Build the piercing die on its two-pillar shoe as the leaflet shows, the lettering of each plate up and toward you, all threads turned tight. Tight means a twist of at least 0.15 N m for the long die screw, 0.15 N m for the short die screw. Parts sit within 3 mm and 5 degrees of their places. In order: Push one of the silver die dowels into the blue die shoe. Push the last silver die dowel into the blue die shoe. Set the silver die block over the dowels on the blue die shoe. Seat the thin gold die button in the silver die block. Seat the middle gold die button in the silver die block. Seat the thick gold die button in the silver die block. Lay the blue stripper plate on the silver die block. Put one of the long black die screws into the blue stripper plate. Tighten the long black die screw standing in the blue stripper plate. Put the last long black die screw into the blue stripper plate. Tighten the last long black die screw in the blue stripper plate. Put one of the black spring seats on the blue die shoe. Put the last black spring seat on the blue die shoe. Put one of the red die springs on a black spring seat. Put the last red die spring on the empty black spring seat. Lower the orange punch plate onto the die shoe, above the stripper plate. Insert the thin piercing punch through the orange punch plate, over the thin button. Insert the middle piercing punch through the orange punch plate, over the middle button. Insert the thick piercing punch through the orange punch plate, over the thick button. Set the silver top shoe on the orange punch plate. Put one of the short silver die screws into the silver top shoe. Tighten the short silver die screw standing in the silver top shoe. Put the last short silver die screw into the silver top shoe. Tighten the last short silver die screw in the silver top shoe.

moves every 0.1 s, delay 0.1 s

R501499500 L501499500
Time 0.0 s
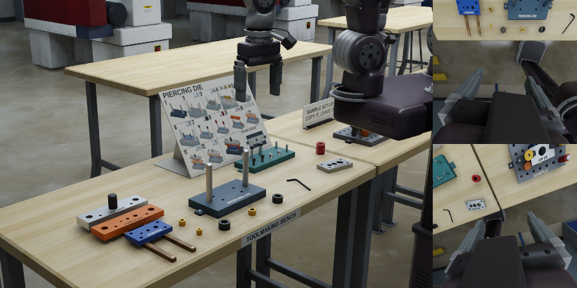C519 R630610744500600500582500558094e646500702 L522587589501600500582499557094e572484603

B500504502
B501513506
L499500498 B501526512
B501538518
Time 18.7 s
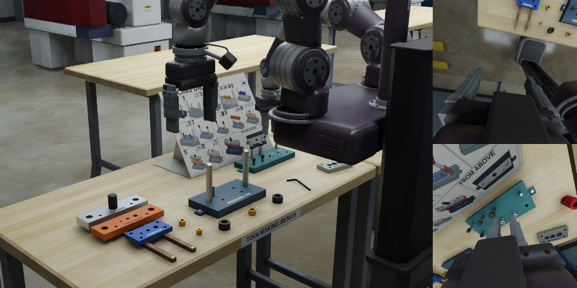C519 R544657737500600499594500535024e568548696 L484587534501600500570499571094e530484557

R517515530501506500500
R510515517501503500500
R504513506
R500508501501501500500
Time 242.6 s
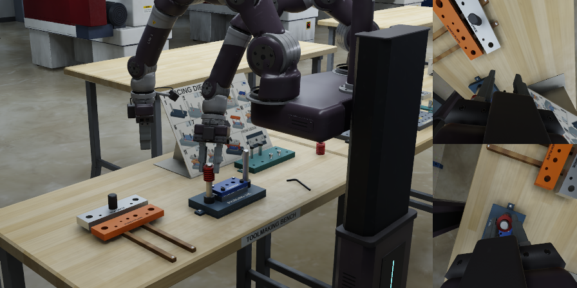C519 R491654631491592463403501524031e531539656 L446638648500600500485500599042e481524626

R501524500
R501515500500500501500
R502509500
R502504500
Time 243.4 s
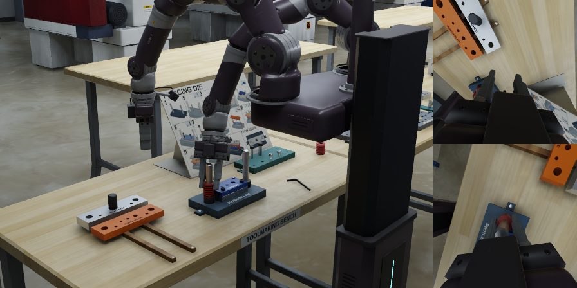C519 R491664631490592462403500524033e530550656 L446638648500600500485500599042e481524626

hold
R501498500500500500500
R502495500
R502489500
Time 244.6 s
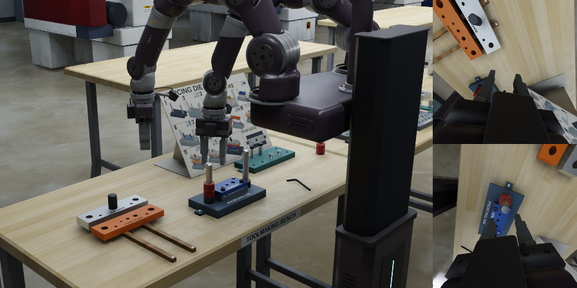C519 R495646640499600496403500525043e529530649 L446638647500600500485500599042e481524626

R510476519
R508487513
R505495507
hold
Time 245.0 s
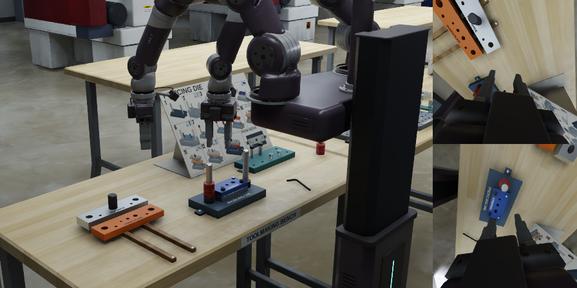C519 R498638647499600499403500525043e534521653 L446638648500600500485500599042e481524626

hold
R502499500
hold
B498502500
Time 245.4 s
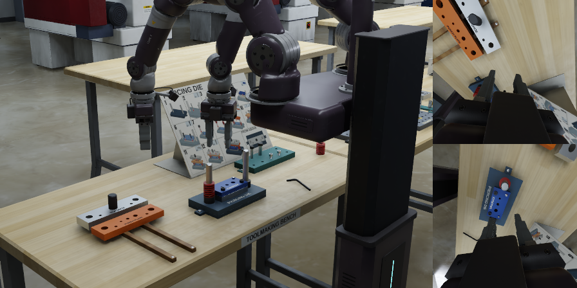C519 R498638647500600500403500525043e534521653 L446638647500600500485500599042e481524626

B489509500
B477519500
R502499495501500500500 B466528499
B460533499
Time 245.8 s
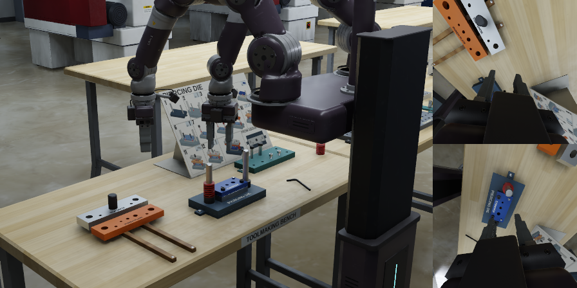C519 R499638640500600499403500525043e535521647 L447639641500600499485501599042e482524620

B459533500
B463529500
B473522500
B486512500
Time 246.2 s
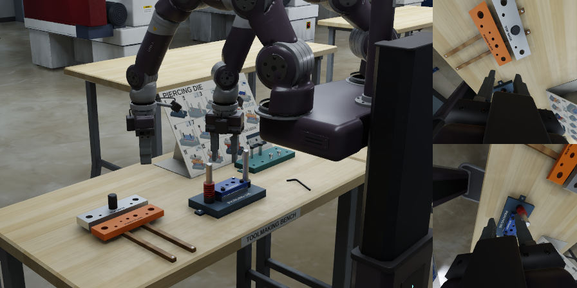C519 R502638616500600501403500525043e537521625 L450638616500600501485499599042e484524598

hold
hold
hold
hold
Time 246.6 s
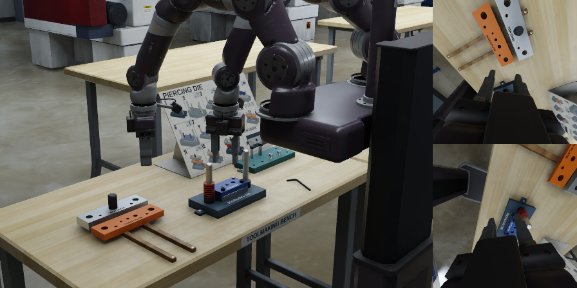C519 R502638616500600500403500525043e537521621 L450638617500600500485500599042e485524594

hold
hold
hold
hold
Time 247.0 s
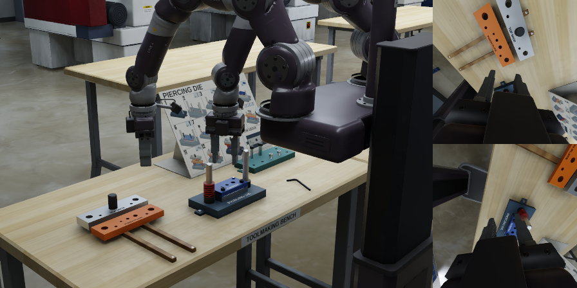C519 R502638614500600500403500525043e537521620 L450638615500600501485499599042e485524594

hold
R502499501
R505496505500501500500
R510495512500503500510
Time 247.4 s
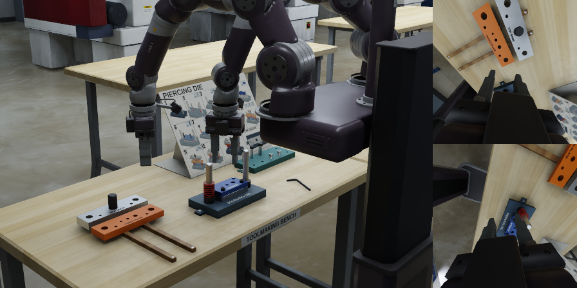C519 R502638615500600500403500525043e537521621 L450638616500600500485500599042e485524594

R518497524500505500500
R525502535500508500500
R528505542500511500500
R530506544500513500500
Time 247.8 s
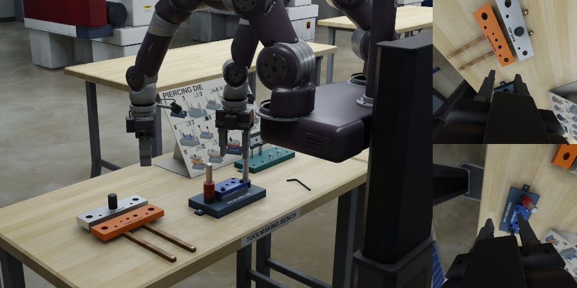C519 R510638627500600499406500534053e540518627 L450638616500600500485500599042e485524594

R531507544501514500500
R531508544501516500500
R531507545501518500500
R531507545501519499500
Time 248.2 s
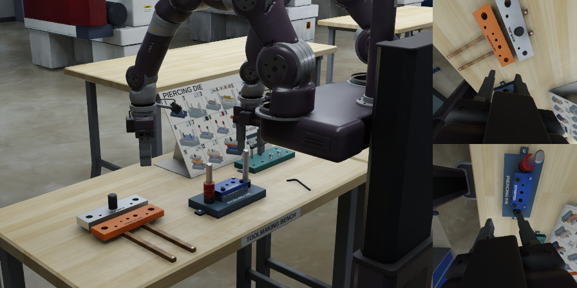C519 R523641646499600499416500554053e543517641 L450638616500600500485500599042e485524594

R531508545500519499500
R531508546500520500500
R531507546501521500500
R531507545501522500500
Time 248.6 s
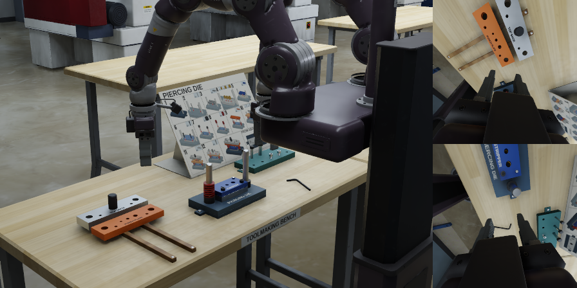C519 R535644666500600499435500576053e548519657 L450638616500600500485500599042e485524594

R531508544501523500500
R531508545501523500500
R531508546501522500500
R531508546500522499500
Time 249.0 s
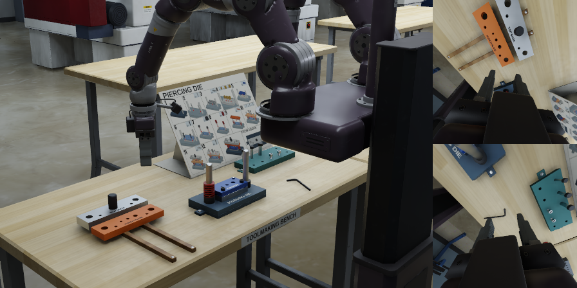C519 R548648685499600500464500593053e557522673 L450638616500600500485500599042e485524594

R530508545500522499500
R530508545501522500500
R531508545501521500500
R531507545501520499500
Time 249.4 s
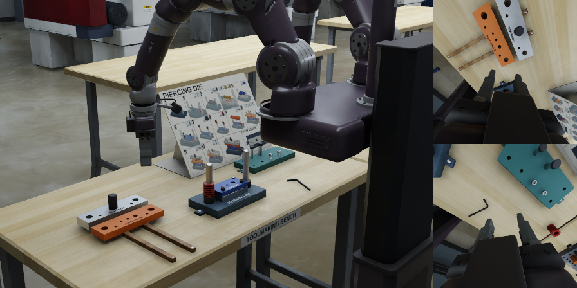C519 R561652704499600499495501600053e569527687 L450638616500600500485500599042e485524594

R530507545501520499500
R530508545501519499500
R530508545501517499500
R530507546501516499500
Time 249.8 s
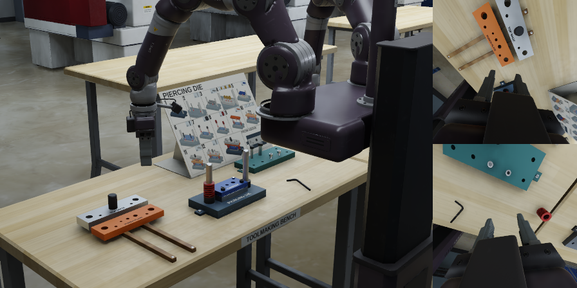C519 R574655723500600499523501597053e581533696 L450638616500600500485500599042e485524594

R530508546501515500500
R529510544501513500500
R525516537501511499500
R520520529501508499500
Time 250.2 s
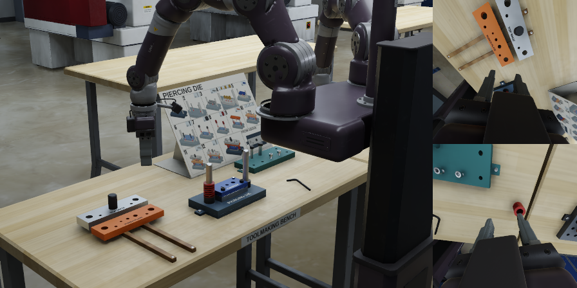C519 R586659742499600499543501590053e591543704 L450638616500600500485500599042e485524594

R512518517
R504513506501502500500
R500508500
R500504500
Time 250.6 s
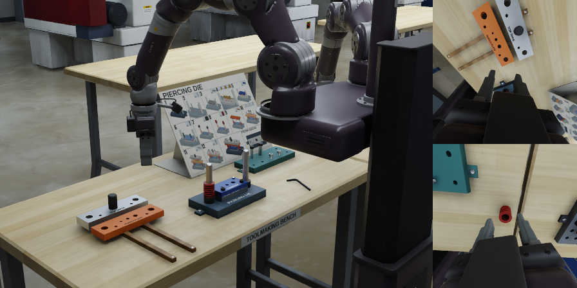C519 R590667748499600499549501587053e595554707 L450638616500600500485500599042e485524594

hold
R500500499
hold
hold
hold
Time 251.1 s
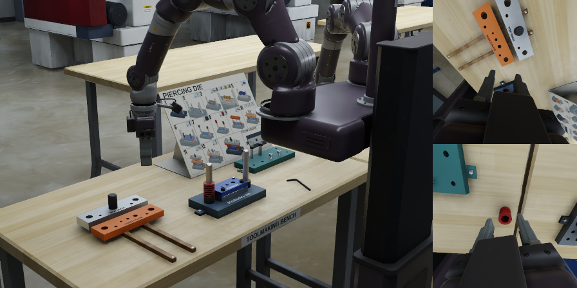C519 R590668749500600499549501587053e595555707 L450638616500600500485500599042e485524594

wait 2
R499498497
hold
R499499498
hold
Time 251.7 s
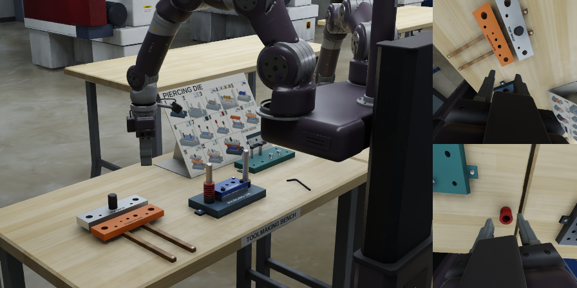C519 R590668748500600499549501587053e594555707 L450638616500600500485500599042e485524594

hold
R502503499
R503509500
R502513500501500500500
R501514500
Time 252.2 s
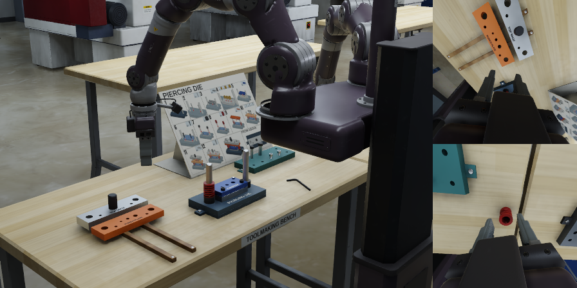C519 R590670748500600499549501587053e595557707 L450638616500600500485500599042e485524594

R500512499
R500507499
R500503499
hold
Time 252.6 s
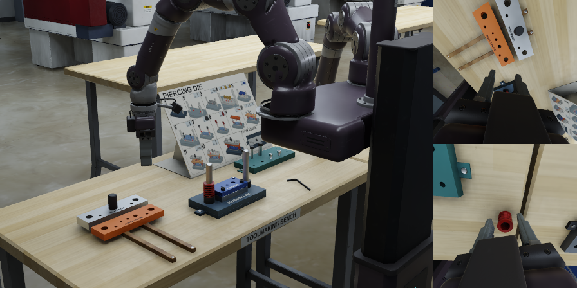C519 R591675749500600500549500587053e595562707 L450638616500600500485500599042e485524594

hold
R500498498500500500460
R500498498500500500460
R500499499500500500465
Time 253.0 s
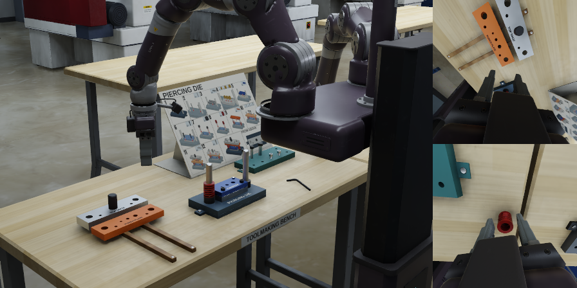C519 R591676748500600500549500587035e595562707 L450638616500600500485500599042e485524594

hold
hold
hold
R500491499
R498482496500499500500
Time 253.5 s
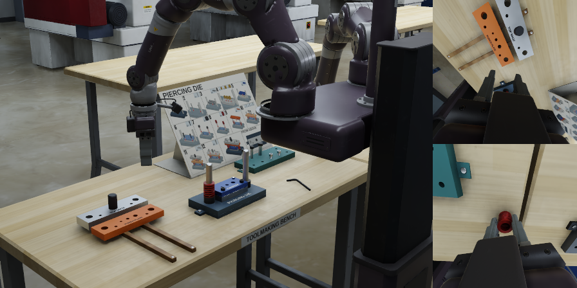C519 R591675748500600500549500587031e595562707 L450638616500600500485500599042e485524594

R491474487500497500500
R483471477500494500500
R475474467500492500500
R469479460499490500500
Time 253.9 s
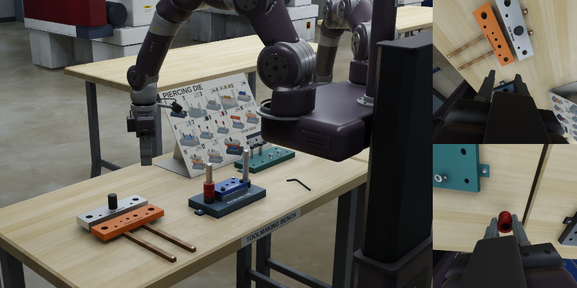C519 R585665742500600501543499590031e592551706 L450638616500600500485500599042e485524594

R467482458499488500500
R467483458499486500500
R467484458499485500500
R468484457499484500500
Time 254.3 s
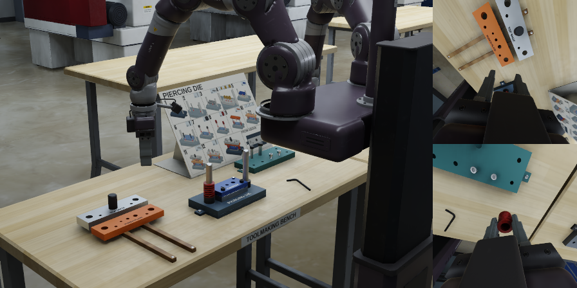C519 R571658725500600501526499597031e582538699 L450638616500600500485500599042e485524594

R468484457499484500500
R467484457499483501500
R467483458499483501500
R467484458499483500500
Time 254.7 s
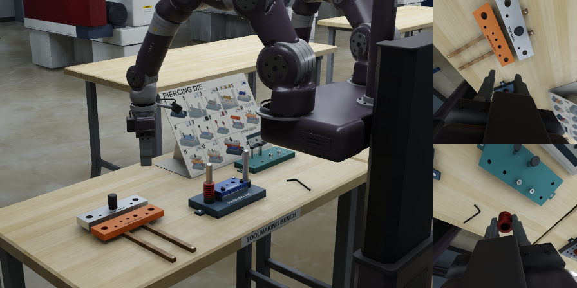C519 R557651707500600501502499600031e570529689 L450638616500600500485500599042e485524594

R467484458499483500500
R467484458499483500500
R468484457499483501500
R468484457499484501500
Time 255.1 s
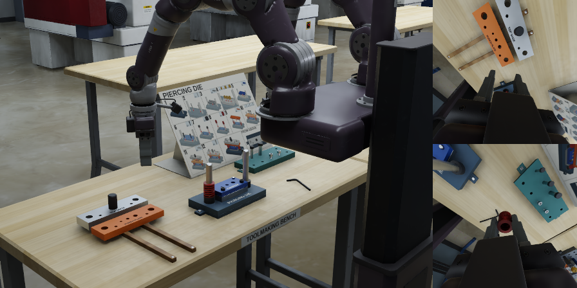C519 R543645690501600501477500597031e559522676 L450638616500600500485500599042e485524594

R468484458499486500500
R467484459499487500500
R468485459499488500500
R469487460499490501500
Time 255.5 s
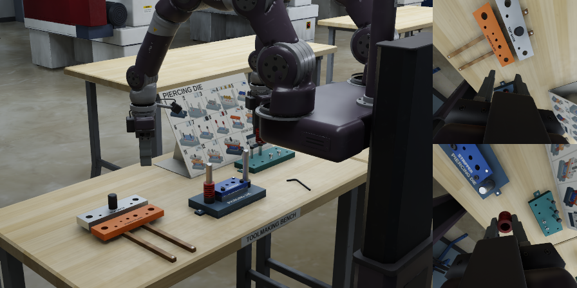C519 R528638672501600501458500591031e551517661 L450638616500600500485500599042e485524594

R474491466499493501500
R481496474500495500500
R489502486
R497506495499499501500
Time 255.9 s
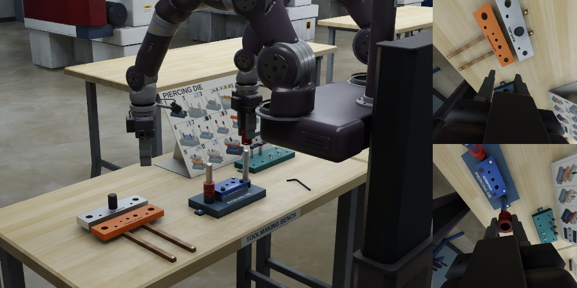C519 R518635659501600501449500586031e546515650 L450638616500600500485500599042e485524594

R500505499
R501503500
R501501500
hold
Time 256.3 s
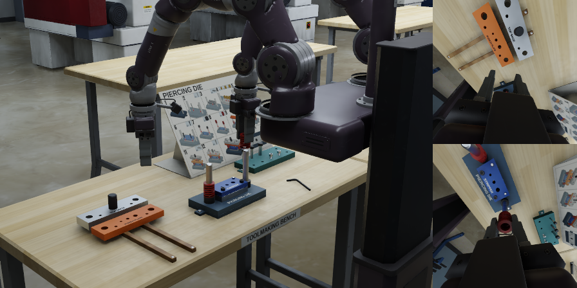C519 R518638659500600500449500586031e545517650 L450638616500600500485500599042e485524594

hold
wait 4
R502500500
R502500501
hold
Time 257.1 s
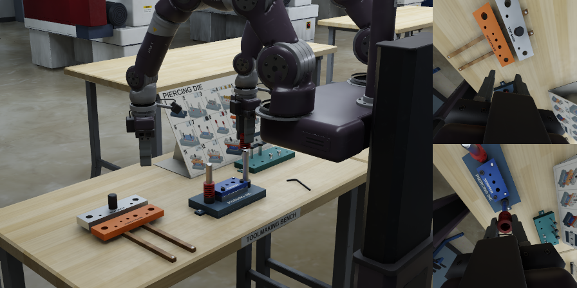C519 R518638659500600500449500586031e545517650 L450638616500600500485500599042e485524594

R502499500
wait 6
R501500500
R501501500500500499500
R502503500
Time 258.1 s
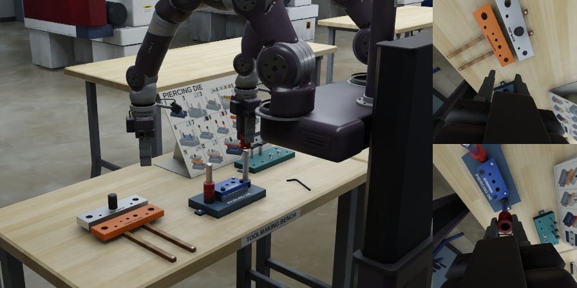C519 R518638659500600500449500586031e545517650 L450638616500600500485500599042e485524594

R502504500
R502506500
R501510500
R501519500
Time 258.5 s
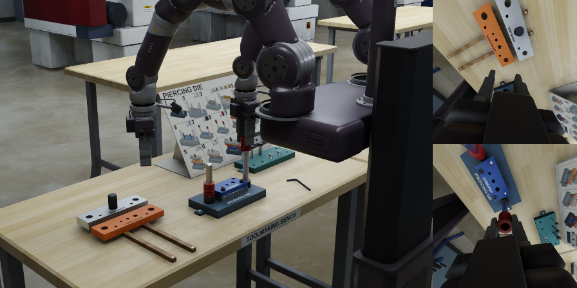C519 R518640659501600500449501586031e544519651 L450638616500600500485500599042e485524594

R501527500
R501534500
R501537500
R501532500
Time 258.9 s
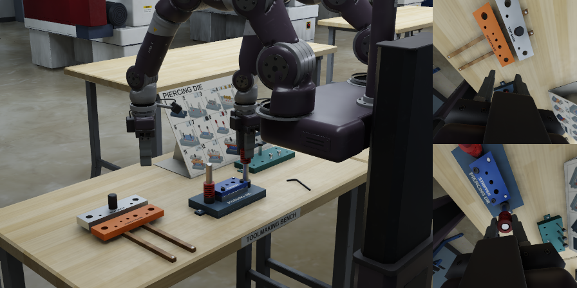C519 R518650659501600500449501586031e539529652 L450638616500600500485500599042e485524594

R501524500
R501516499
R501509499
R501503500
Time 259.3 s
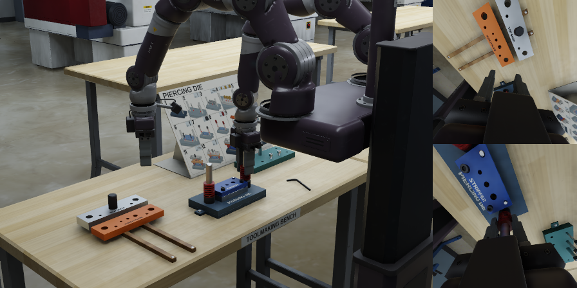C519 R518664659501600500449500586031e535539654 L450638616500600500485500599042e485524594

R501500500
hold
hold
R501500500500500500512 L498502497500498500500
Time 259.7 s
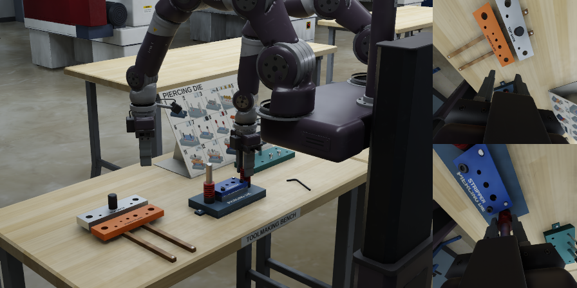C519 R518665659501600500449500586031e535540654 L450638616500600500485500599042e485524594

R501499500 L495508494500495500525
R501492500 L491520489500488500500
R502484500 L488531486500480500500
R505477501500502500500 L486539483500473500500
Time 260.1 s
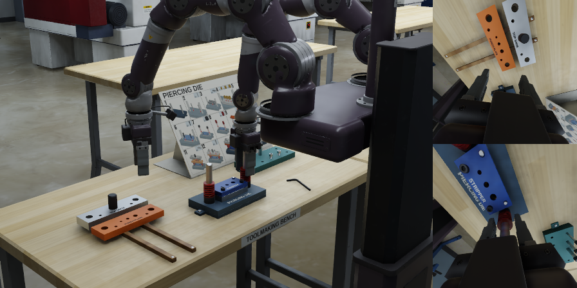C519 R518662659500600500449500586043e535539654 L446645612501600500472500596067e482528593

R509473505500504500500 L485543482500469501500
R520472514500508500500 L486543484500471501500
R530474524500513500500 L488539487500477501500
R535478533500517500500 L493528492500486501500
